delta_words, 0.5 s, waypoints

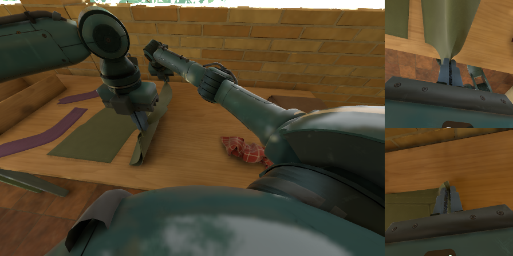R -141 342 664, 3 83 56, 100 -1 -3, 8. L -138 259 244, 0 100 0, 99 0 -13, 3. Base. Head -30 48. Camera 476, 0 74 67, 100 0 0

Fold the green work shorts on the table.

R right 10 near 1 tipaway 0 close 2 L right 0 close 3 B505507500
